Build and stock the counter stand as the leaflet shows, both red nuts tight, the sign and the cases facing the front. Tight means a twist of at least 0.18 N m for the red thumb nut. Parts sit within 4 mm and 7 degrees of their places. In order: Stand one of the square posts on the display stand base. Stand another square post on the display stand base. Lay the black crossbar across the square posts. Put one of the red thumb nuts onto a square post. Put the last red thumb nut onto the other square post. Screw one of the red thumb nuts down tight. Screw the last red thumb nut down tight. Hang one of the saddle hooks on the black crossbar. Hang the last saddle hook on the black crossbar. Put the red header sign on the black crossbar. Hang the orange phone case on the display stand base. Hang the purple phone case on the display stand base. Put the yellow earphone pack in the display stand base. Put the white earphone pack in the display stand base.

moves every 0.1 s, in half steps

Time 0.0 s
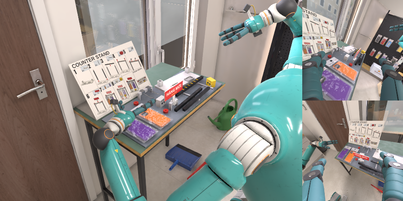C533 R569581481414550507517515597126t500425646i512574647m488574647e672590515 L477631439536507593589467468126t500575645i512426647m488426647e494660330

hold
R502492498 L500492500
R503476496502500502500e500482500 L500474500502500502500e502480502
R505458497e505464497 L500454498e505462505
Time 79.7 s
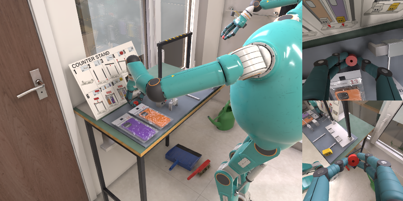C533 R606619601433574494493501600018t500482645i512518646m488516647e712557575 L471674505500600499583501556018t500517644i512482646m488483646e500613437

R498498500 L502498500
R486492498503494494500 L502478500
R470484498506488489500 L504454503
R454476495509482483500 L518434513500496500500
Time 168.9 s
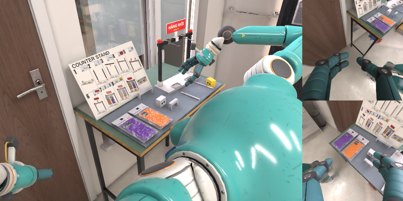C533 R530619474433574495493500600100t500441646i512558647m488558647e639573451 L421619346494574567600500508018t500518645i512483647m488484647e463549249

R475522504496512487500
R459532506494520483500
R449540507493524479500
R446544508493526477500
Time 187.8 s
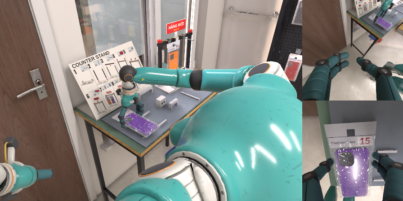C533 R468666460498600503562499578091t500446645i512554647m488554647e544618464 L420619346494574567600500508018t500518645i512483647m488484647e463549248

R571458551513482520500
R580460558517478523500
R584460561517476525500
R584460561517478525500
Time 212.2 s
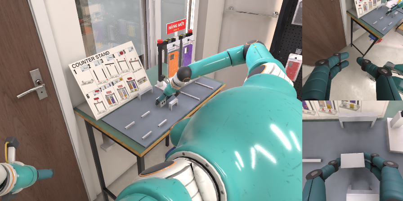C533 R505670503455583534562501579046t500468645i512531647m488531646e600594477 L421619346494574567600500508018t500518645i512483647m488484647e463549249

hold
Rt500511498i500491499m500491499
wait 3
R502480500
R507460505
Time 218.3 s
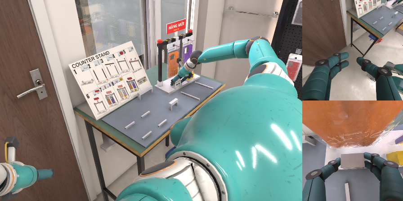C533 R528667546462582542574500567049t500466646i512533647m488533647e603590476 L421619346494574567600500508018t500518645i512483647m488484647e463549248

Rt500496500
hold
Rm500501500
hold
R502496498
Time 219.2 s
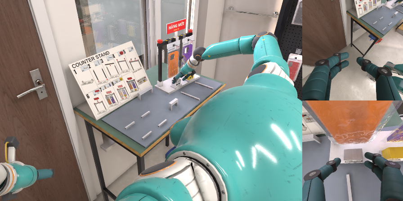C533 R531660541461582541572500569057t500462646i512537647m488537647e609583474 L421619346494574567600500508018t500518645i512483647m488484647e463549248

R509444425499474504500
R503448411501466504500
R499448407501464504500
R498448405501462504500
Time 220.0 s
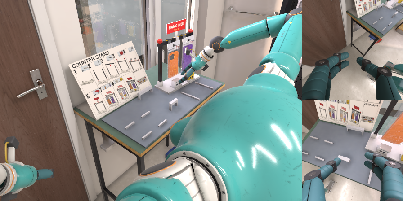C533 R532637502440578518531502595058t500462646i512537647m488537647e626559459 L421619346494574567600500508018t500518645i512483647m488484647e463549248

R497446407501462506500
R497448409499462506500
R496452415499464504500
R499458425501470504500
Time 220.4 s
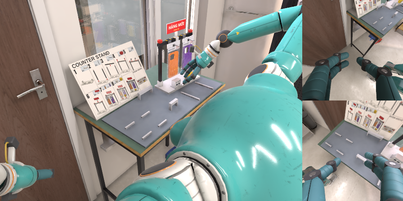C533 R532625482435576502505501600058t500462646i512537647m488537647e631551450 L421619346494574567600500508018t500518645i512483647m488484647e463549248

R498468443499476504500
R499478464500484502500e514504490
R498490484500492502500
hold
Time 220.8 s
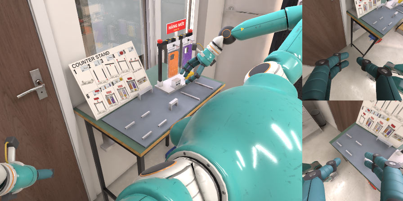C533 R531620474434575495493500600058t500462646i512537647m488537647e634551447 L421619346494574567600500508018t500518645i512483647m488484647e463549248

hold
hold
hold
hold
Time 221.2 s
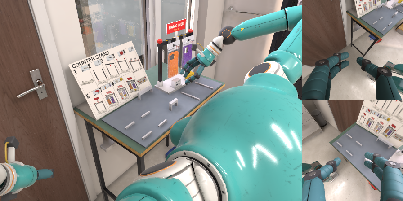C533 R531620474433574494492501600058t500462646i512537647m488537647e634551447 L421619346494574567600500508018t500518645i512483647m488484647e462549248

R500500498
hold
hold
hold
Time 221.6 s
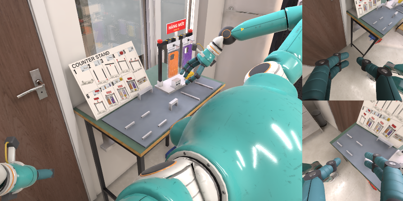C533 R531620473433574494492501600058t500462646i512537647m488537647e634551447 L421619346494574567600500508018t500518645i512483647m488484647e463549248

done
